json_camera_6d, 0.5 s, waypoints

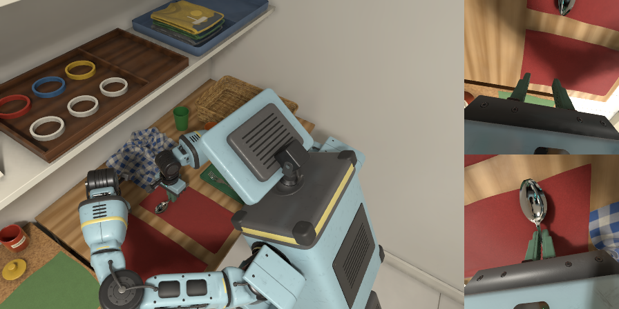R -234 170 1235, -6 67 74, -82 -45 34, 6. L -370 212 1026, -7 67 74, 83 45 -33, 44. Base. Camera 1867, 7 -67 -74
{"right": {"position": [-0.234, 0.170, 1.235], "rotation": [-0.564, 0.585, -0.583, -0.823, -0.454, 0.341], "gripper": 0.006}, "left": {"position": [-0.370, 0.212, 1.026], "rotation": [0.557, -0.594, 0.581, 0.828, 0.452, -0.331], "gripper": 0.044}, "base": [0.000, 0.000, 0.000]}

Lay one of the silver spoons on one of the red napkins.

{"right": {"position": [-0.234, 0.173, 1.238], "rotation": [-0.564, 0.584, -0.583, -0.823, -0.454, 0.341], "gripper": 0.000}, "left": {"position": [-0.370, 0.213, 1.025], "rotation": [0.556, -0.594, 0.581, 0.828, 0.452, -0.332], "gripper": 0.044}, "base": [0.000, 0.000, 0.000]}
